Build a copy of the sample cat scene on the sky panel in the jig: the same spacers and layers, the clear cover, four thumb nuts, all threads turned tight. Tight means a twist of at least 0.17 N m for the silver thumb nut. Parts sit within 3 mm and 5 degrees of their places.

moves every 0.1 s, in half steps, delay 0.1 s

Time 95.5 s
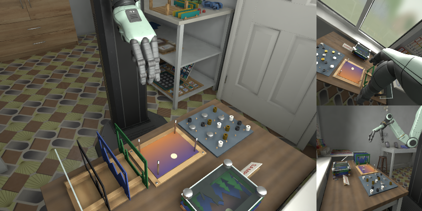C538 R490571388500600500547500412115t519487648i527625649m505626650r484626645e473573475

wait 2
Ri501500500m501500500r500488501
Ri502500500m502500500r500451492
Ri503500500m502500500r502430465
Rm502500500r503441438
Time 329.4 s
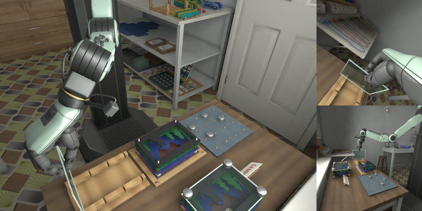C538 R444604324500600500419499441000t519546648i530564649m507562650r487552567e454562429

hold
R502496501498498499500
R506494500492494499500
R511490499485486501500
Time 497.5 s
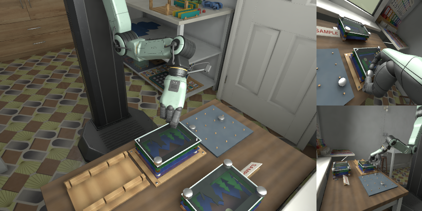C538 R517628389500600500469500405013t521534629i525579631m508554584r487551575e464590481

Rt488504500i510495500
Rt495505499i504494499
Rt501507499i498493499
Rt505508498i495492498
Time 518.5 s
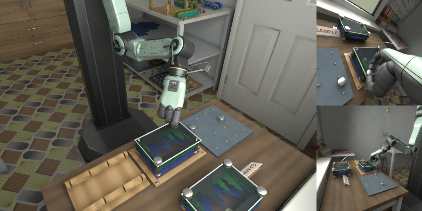C538 R516628390500600500469500405008t520537629i527575630m508554584r487551574e464590481

Rt502499500i498501500
Rt501498499i500504500
Rt500497499i500505500
Rt497499499i504503499
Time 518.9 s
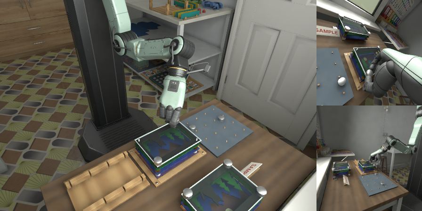C538 R516628390500600500469500405011t523535628i524578630m508554584r487551574e464590481

Rt491500500i509499500
Rt487503500i513496500
Rt488504500i511494500
Rt494506500i504494499
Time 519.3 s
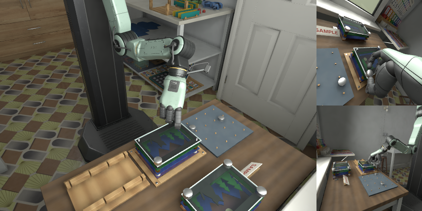C538 R516628390500600500469500405010t512536628i535577630m508554584r487551574e464590481

Rt502509499i497491498
Rt507511497i493489496
Rt509509498
hold
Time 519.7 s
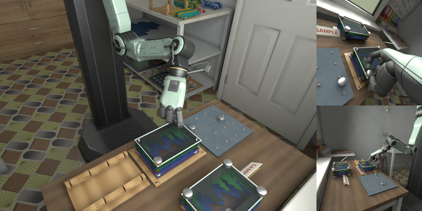C538 R516628390500600500469500405001t509541628i535570630m508554584r487551574e464590481

Rt509507497i495493496
Rt509507496
Rt510507496i494493496
Rt510508495i494493495
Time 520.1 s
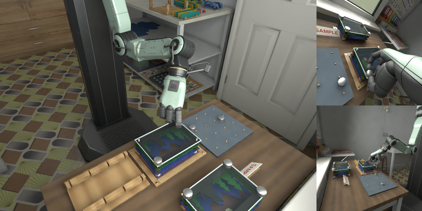C538 R516628390500600500469500405005t513539629i533572630m508554584r487551574e464590481

Rt510509495i494493495
Rt509510495
Ri498491496
Rt503499499i498500500
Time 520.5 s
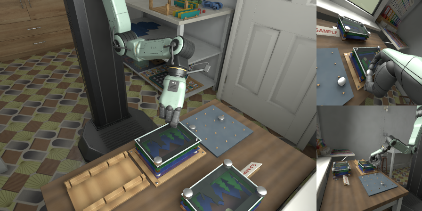C538 R516628390500600500469500405008t521537629i526575630m508554584r487551574e464590481

Rt502498499i499503500
Rt501497499i499505500
Rt498498500i502503500
Rt493500500i507501500
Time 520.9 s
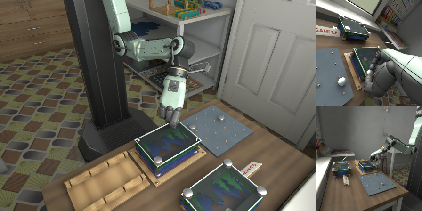C538 R516628390500600500469500405013t523534628i524579630m508554584r487551574e464590481

Rt488502500i512497500
Rt487504500i512495500
Rt492505500i507494499
Rt499507499i500492498
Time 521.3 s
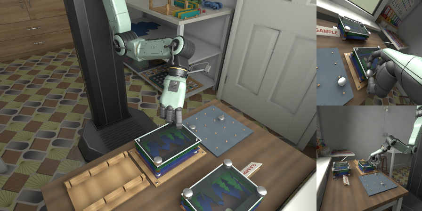C538 R516628390500600500469500405009t509537628i537575630m508554584r487551574e464590481

Rt506511498i495490497
Rt507511497i493489496
Rt508508498i495493497
Rt509507497i495493496
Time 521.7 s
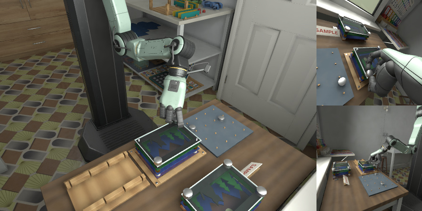C538 R516628390500600500469500405001t510542628i536570630m508554584r487551574e464590481

Ri494493496
Rt509507496
Rt509508496i494493496
Rt510509495i495493495
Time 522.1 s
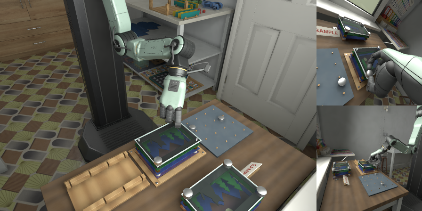C538 R516628390500600500469500405005t514538629i532572631m508554584r487551574e464590481

Rt510510495i495492495
Rt509510495
hold
Rt501499499i498501499
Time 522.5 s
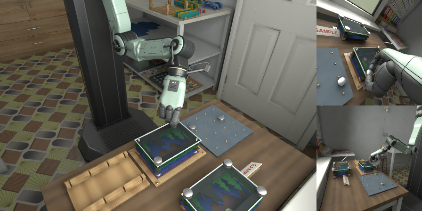C538 R516628390500600500469500405008t522537629i525575630m508554584r487551574e464590481

Rt500498500i499505500
Rt499497500i500505500
Rt495499500i505502500
Rt490501500i510498500
